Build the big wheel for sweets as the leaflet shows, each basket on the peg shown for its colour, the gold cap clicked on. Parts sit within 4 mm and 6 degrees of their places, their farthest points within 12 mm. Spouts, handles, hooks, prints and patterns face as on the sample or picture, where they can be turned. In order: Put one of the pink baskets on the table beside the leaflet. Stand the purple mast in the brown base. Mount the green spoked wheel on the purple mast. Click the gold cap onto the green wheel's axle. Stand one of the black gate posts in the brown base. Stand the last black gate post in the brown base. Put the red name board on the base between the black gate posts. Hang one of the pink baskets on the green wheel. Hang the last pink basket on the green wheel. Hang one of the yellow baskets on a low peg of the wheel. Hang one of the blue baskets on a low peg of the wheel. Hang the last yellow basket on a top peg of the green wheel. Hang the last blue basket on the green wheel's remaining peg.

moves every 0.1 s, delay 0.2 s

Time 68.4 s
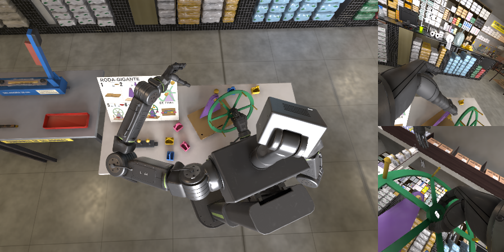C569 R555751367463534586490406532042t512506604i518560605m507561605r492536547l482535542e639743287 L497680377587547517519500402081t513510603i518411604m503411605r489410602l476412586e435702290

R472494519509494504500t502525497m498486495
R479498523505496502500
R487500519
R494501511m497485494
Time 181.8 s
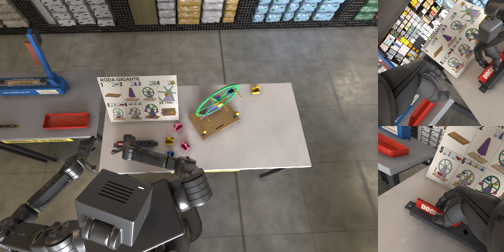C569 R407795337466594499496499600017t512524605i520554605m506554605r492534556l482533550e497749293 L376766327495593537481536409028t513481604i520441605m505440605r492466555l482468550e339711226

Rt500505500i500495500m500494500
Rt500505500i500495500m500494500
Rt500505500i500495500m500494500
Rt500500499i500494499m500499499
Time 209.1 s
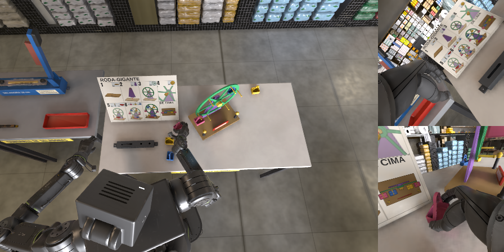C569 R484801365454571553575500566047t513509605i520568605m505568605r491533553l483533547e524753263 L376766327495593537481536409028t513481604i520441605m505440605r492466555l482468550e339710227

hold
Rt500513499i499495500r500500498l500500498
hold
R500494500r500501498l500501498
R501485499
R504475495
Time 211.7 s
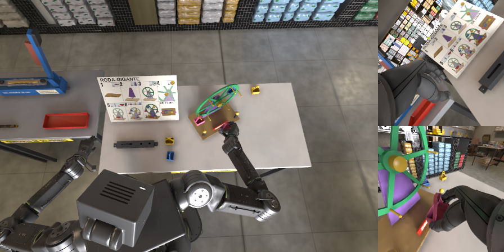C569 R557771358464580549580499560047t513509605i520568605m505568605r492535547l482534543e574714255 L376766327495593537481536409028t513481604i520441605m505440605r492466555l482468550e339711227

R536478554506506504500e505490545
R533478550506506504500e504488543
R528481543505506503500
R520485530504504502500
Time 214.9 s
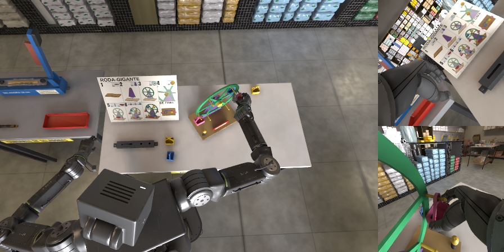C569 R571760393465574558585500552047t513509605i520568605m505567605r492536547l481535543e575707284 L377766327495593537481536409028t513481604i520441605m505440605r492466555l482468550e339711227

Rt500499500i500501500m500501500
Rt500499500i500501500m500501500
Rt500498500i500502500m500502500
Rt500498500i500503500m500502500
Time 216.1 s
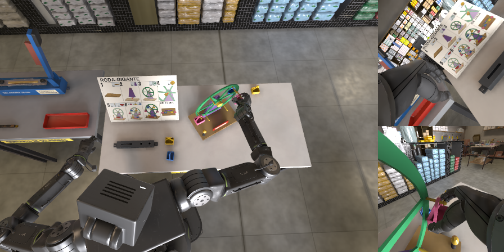C569 R571760393465574558585500552056t513505605i520573605m506573605r492534552l482533547e575707284 L376766327495593537481536409028t513481604i520441605m505440605r492466555l482468550e339711227

Rl500500501
R502495496l501499502e503493499
R505488490
R508480484t500498500i500502500m500503500
R511475479
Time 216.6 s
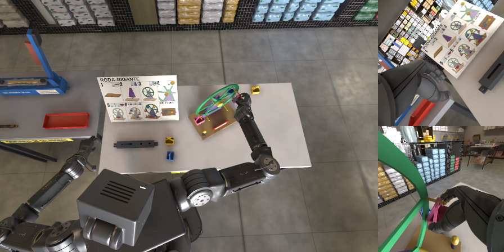C569 R571759393465574558585500552055t512505605i520573605m506573605r492533555l482533549e576705283 L376766327495593537481536409028t513481604i520441605m505440605r492466555l482468550e339711227

R510483476501503500500t500498500
R508502473501508500500
R503523472502512500500e490532475
R497539474502514500500e483541479
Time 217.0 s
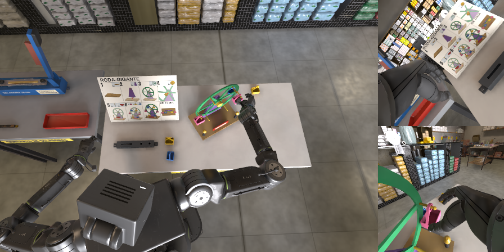C569 R575753386466573559586500550059t512504605i520575605m506575605r492533555l482533550e578705274 L377766327495593537481536409028t513481604i520441605m505440605r492466555l482468550e339711227

R492544479501512500500
R491540483501510500500
R492528488500506500500
R495515493
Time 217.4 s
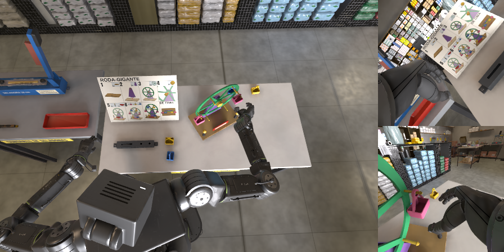C569 R575765378475572564593499537059t512503605i520575605m506576605r492533555l482533550e572718268 L377766327495593537481536409028t513481604i520441605m505440605r492466555l482468550e339710227

hold
hold
hold
hold
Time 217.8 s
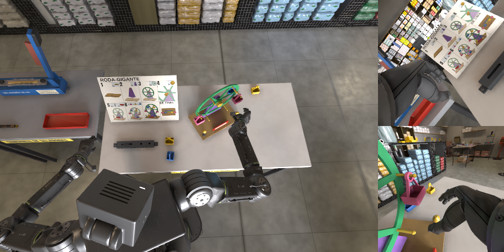C569 R573771376477572565594499534059t512503605i520575605m506576605r492533555l482533550e570722267 L376766327495593537481536409028t513481604i520441605m505440605r492466555l482468550e339710227

B501497500
B504489500
B509478500
B513466501
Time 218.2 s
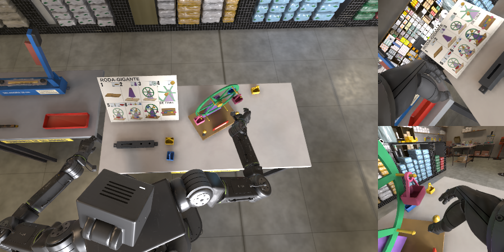C569 R574770377478572565594499534059t512503605i520575605m506576605r492533555l482533550e571722268 L377766327495593538482536409028t513481604i520441605m505440605r492466555l482468550e340710228

B516456501
B519449501
B521445500
B522443501
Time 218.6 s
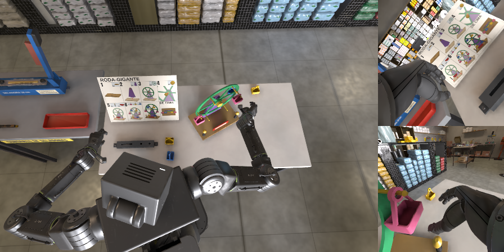C569 R589771391477572565594499534059t512503605i520575605m506576605r492533555l482533550e585722282 L392766341495593538482536409028t513481604i520441605m505440605r492466555l482468550e355711241

B522443501
B521446501
B519451500
B516458500
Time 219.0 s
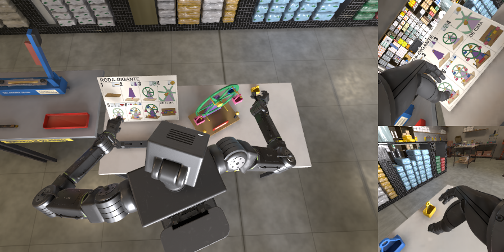C569 R608771410477573565594499534059t512503605i520575605m506576605r492533555l482533550e605722300 L411766359495593537482536408028t513481604i520441605m505440605r492466555l482468550e374710259

B512468501
B508479501
B504490500
hold
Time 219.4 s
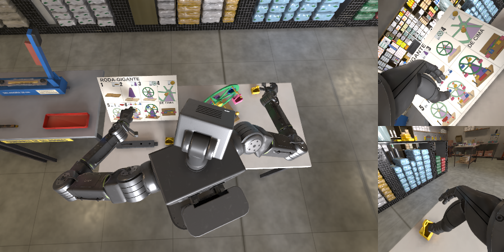C569 R620771421477573565594500534059t512503605i520575605m506576605r492533555l482533550e616722311 L423766370495593537482536408028t513481604i520441605m505440605r492466555l482468550e386710269

hold
hold
hold
hold
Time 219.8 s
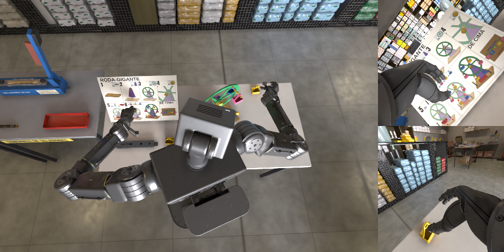C569 R619770420477572565594499534059t512503605i520575605m506576605r492533555l482533550e617722311 L422766370495593538482536409028t513481604i520441605m505440605r492466555l482468550e386710270

hold
hold
hold
hold
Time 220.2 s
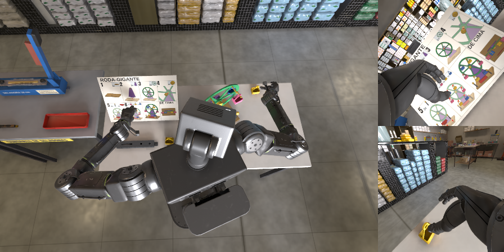C569 R620771421477572565594499534059t512503605i520575605m506576605r492533555l482533550e617722312 L423766370495593537482536408028t513481604i520441605m505440605r492466555l482468550e386710270

hold
R499511498500503500500
R497523497501506500500
R493537496502510500500
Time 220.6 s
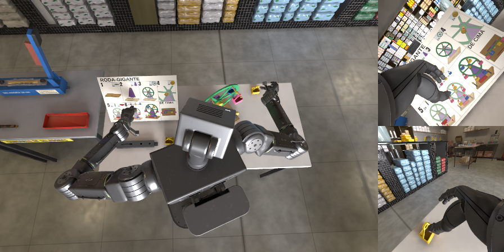C569 R620772421477573565594499533059t512503605i520575605m506576605r492533555l482533550e616722312 L423766370495593537482536408028t513481604i520441605m505440605r492466555l482468550e386710270

R489545497502511501500e465539504
R486543499502511501500e465535507
R486534500501508501500e470526508
R490521500501505501500e480516506
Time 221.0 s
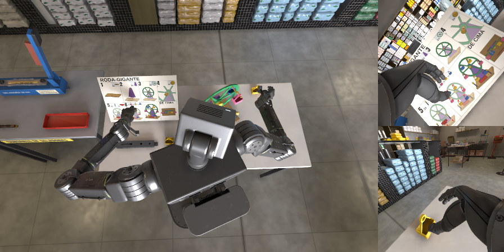C569 R617785420485571569598500522059t512503605i520575605m506576605r492533555l482533550e606735312 L423766370495593537482536408028t513481604i520441605m505440605r492466555l482468550e386711270

hold
R499503499500501500500
hold
hold
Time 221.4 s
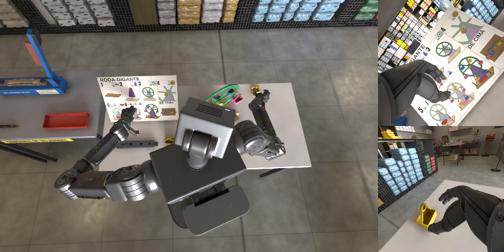C569 R615791420487571570598500518059t512503605i520575605m506576605r492533555l482533550e601739314 L423766370495593537482536408028t513481604i520441605m505440605r492466555l482468550e386710270

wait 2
R498507507
R498514515500501500500
R497520521
R496521522
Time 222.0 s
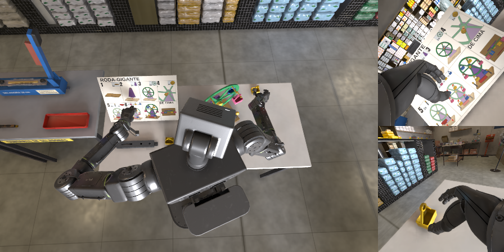C569 R614792422488571570598500518059t512503605i520575605m506576605r492533555l482533550e599740317 L423766370495593537482536408028t513481604i520441605m505440605r492466555l482468550e386710270

R496520519
R497516516
R498510510
hold
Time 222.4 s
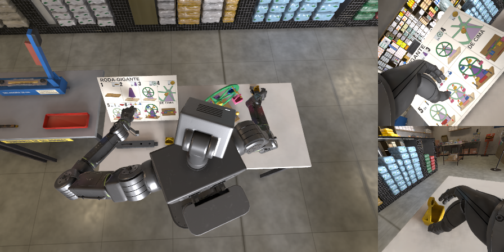C569 R613799429488571570599500517059t512503605i520575605m506576605r492533555l482533550e592742325 L423766370495593537482536408028t513481604i520441605m505440605r492466555l482468550e386710270

hold
Rt500502500i500497500m500497500
Rt500508500i500491500m500492500
Rt500511500i500488500m500488500
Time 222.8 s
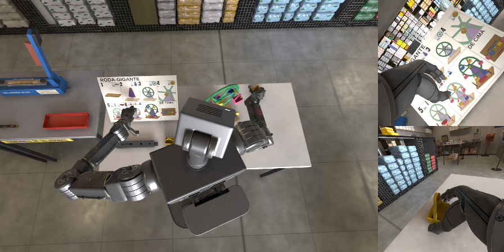C569 R613801431488571570599500517059t512503605i520575605m506576605r492533555l482533550e591743327 L423766370495593537482536408028t513481604i520441605m505440605r492466555l482468550e386710270

Rt500511500i500488500m500488500
Rt500501500i499500500m499500500
Rt501507500i499499500m499500499l500500499
Rt501512499i499497500m500498499r500500498l500500498
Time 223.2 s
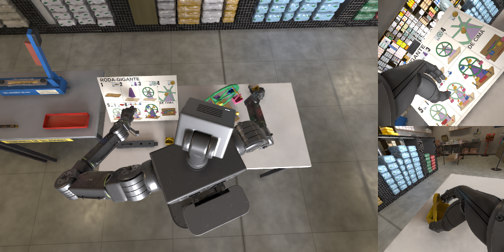C569 R613801431488571570599500517047t512507605i521567606m506567606r492533555l482533550e591743327 L423766370495593537482536408028t513481604i520441605m505440605r492466555l482468550e386710270

Rt501513499i499494500m500496499
Rt501513499i499493499m500494499r500500497l501500498
Ri499492499m500493499l501500498
Rr500500498
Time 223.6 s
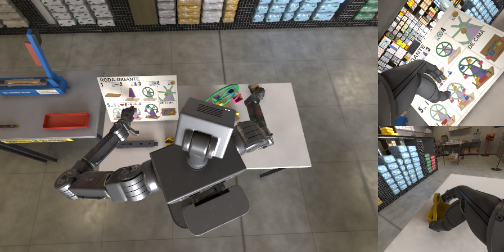C569 R613801431488571570599500517047t513509605i520568606m505568605r492533553l483533547e591743327 L423766370495593537482536408028t513481604i520441605m505440605r492466555l482468550e386710270

Rt500513499r500500498l500500498
hold
Rr500500498l500500498
hold
R500494499
R501485499i500493499r500501498l500501499
R503475495e517492489
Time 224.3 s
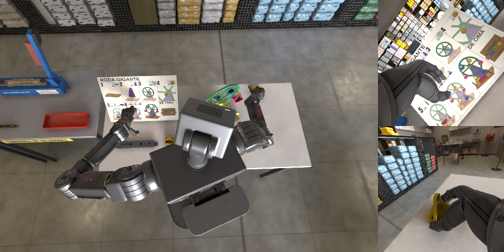C569 R613801431488571570599500517047t512509605i520568606m505568605r492533549l483533544e591742327 L423766370495593537482536408028t513481604i520441605m505440605r492466555l482468550e386710270

R506467488499500499500
R510464476497499498500
R514465462495499497500r499501499l500501499
R517468452494499497500e535476456
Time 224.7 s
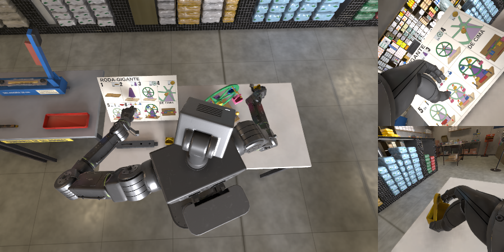C569 R614793429489571569599500517047t512509605i520568605m506568605r492534548l482534543e598739321 L423766370495593537482536408028t513481604i520441605m505440605r492466555l482468550e386710270

R519470446493499496500e533472453
R517470443493499495500e528471452
R513469442493500493500r500501500e522471451
R508470447495500493500e515474455
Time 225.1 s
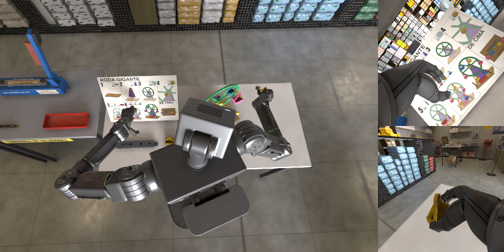C569 R620782413491577564598497518047t512509605i520568605m506568605r491535547l482535543e610731306 L423766370495593537482536408028t513481604i520441605m505440605r492466555l482468550e386710270

R504474455496500493500e509479462
R502480468497500495500e505485473
R501489482e502492485
R500495492e500497494
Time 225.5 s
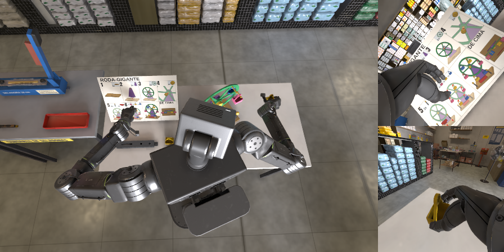C569 R623773396497581559598490518047t512509605i520568605m506568605r492535547l482535543e614723292 L423766370495593537482536408028t513481604i520441605m505440605r492466555l482468550e386710270

Re500500499
hold
hold
B499500501
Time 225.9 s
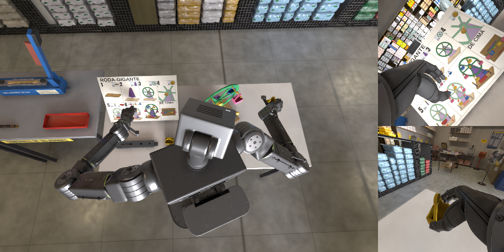C569 R623771393498582558598489518047t512509605i520568605m506568605r492535547l482535543e614722291 L423766370495593537482536408028t513481604i520441605m505440605r492466555l482468550e386711270

B494503506
B484509515
B472515526
R499496494 B461520536
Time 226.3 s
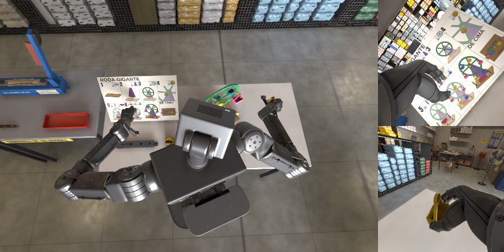C569 R622772393497582557597489520047t512509605i520568605m506568605r492535547l482535543e613722289 L422766368494593537483536408028t513481604i520441605m505440605r492466555l482468550e386710264

B453524543
B447526548
B445527551
B445527551
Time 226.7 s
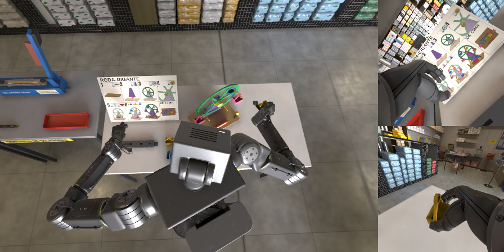C569 R606771384491581557595489531047t512509605i520568605m506568605r492535547l482535543e609722279 L410766336490593537494536407028t513481604i520441605m505440605r492466555l482468550e387710225

B448526548
B454523542
B462519535
B472514527
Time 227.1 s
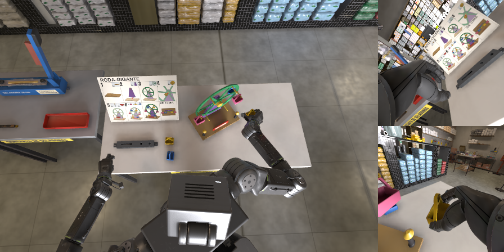C569 R587771370482581555589489545047t512509605i520568605m506568605r492535547l482535543e606722269 L400766293485593535508536407028t513481604i520441605m505440605r492466555l482468550e394711183

B483509516
hold
hold
hold
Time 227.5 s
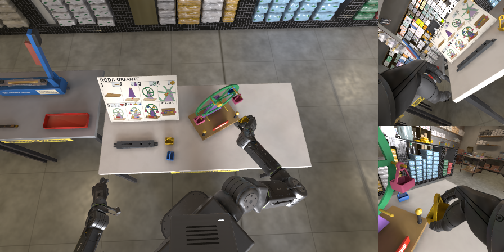C569 R579771362479581554586489551047t512509605i520568605m506568605r492535547l482535543e605722264 L399766273482592534514537408028t513481604i520441605m505440605r492466555l482468550e398711167

Rt502513499r500501500
hold
hold
hold
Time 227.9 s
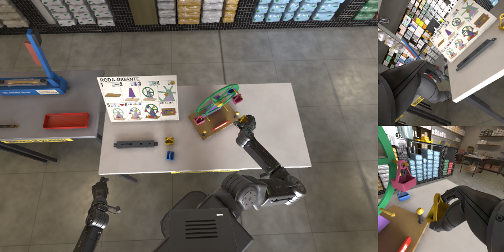C569 R579772364479582554586489551047t512509605i520568605m506568605r492536547l482535543e605722264 L398766275482593533514536408028t513481604i520441605m505440605r492466555l482468550e398711168

hold
R486502496502499499500
R471505492505498497500
R455511492509496496500e478528498
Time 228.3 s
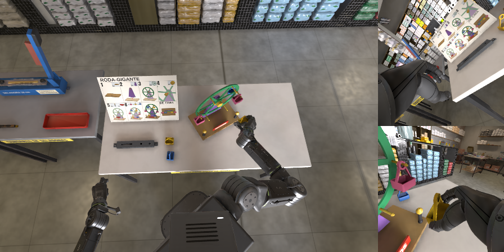C569 R579771364479581554586489551047t513509605i520568605m506568605r492536547l482535543e605723264 L399766274482593533514536408028t513481604i520441605m505440605r492466555l482468550e398711167

R444515497512495496500e470534502
R439519505514493496500e464536507
R439522511514492496500e461535511
R445523512512492497500
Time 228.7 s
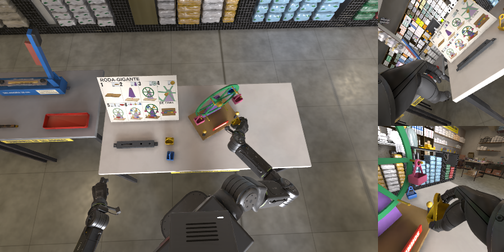C569 R564775362480576561583480552047t513509605i520568605m506568605r492536547l482535543e596733264 L399766274482593533514536408028t513481604i520441605m505440605r492466555l482468550e398711167

R453521510509493498500t500513499
R463519505
R470518500
R474517497
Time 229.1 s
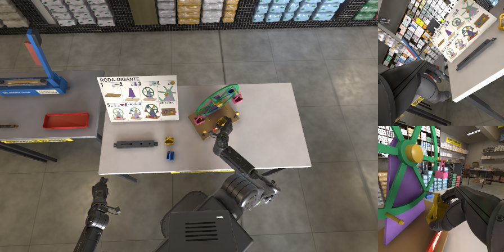C569 R545782366477568569577469555047t513509605i520568605m506568605r492536547l482535543e583743268 L398766274482593533514536408028t513481604i520441605m505440605r492466555l482468550e398711167

R478515496
R485510497
R493505498
hold
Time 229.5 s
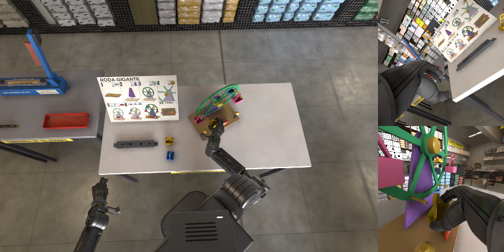C569 R536788366477568570577469556047t512509605i520568605m506568605r492536547l482535543e576747268 L398766274482593533514536408028t513481604i520441605m505440605r492466555l482468550e398711167

hold
hold
hold
hold
R502500500
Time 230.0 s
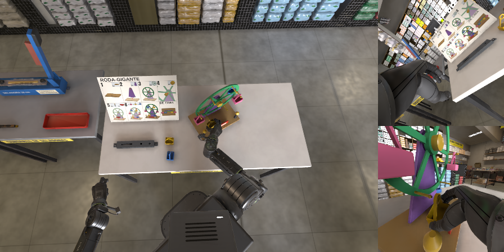C569 R535789366476568570577469556047t512509605i520568605m506568605r492536547l482535543e576747268 L398766274482593533514536408028t513481604i520441605m505440605r492466555l482468550e398711167

hold
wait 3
R499499501
R498499504500499499500
R497499506
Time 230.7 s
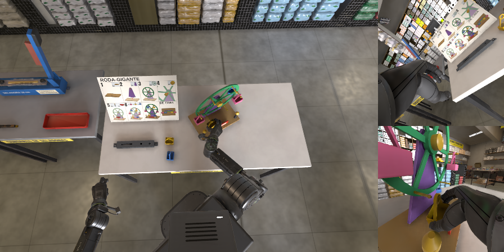C569 R535789366476568570577469556047t512509605i520568605m506568605r492536547l482535543e576747268 L398766274482593533514536408028t513481604i520441605m505440605r492466555l482468550e398711167

R496499507
R495499508e496501510
R494499510
R494499511
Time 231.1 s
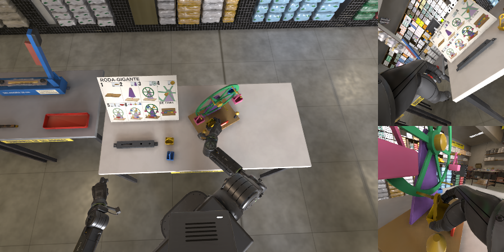C569 R534789368477568569576468557047t512509605i520568605m506568605r492536547l482535543e575747270 L398766274482593533514536408028t513481604i520441605m505440605r492466555l482468550e398711167

R494498511500500501500
R495499507497502505500
R495500502494504510500
R496500498492505513500
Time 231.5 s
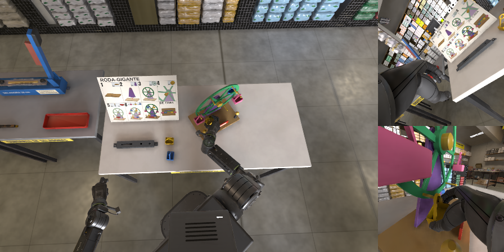C569 R532789372476568569576469557047t512509605i520568605m506568605r492536547l482535543e572748273 L398766274482593533514536408028t513481604i520441605m505440605r492466555l482468550e398711167

R496501497491506514500
R496501496490506515500
R496500497491505514500e498500502
R497500497494504510500
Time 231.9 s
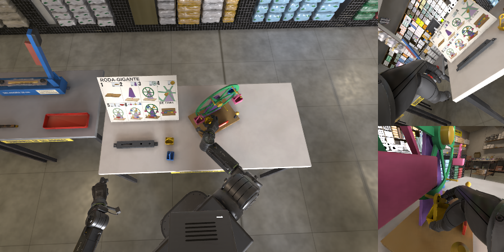C569 R530789371470570564583486554047t512509605i520568605m506568605r492536547l482535543e570749273 L398766274482593533514536408028t513481604i520441605m505440605r492466555l482468550e398711167

R499500499497502505500
R500500499
hold
hold
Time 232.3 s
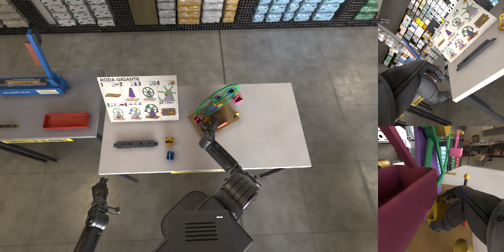C569 R529790371465571561586499551047t512509605i520568605m506568605r492536547l482535543e570749273 L398766274482593533514536408028t513481604i520441605m505440605r492466555l482468550e398710167

Rt500507500i500497500m500497500
Rt499500500i500499500m500499500
Rt500499500i500501500m500501500
Rt500499500i500502500m500502500
Rt501499500i500503500m500503500
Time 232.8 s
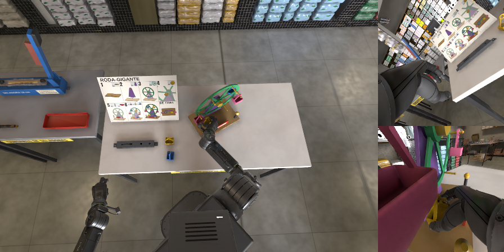C569 R529790371465571561586499551049t512507605i520568605m506568606r492536547l482535543e570749273 L398766274482593533514536408028t513481604i520441605m505440605r492466555l482468550e398711167

Rt500498500i500503500m500503500
Rt500498500i500503500m500504500r500499501l500500501
Rt500499500m500502500r500500503l501498502
Rr500498505l500499503
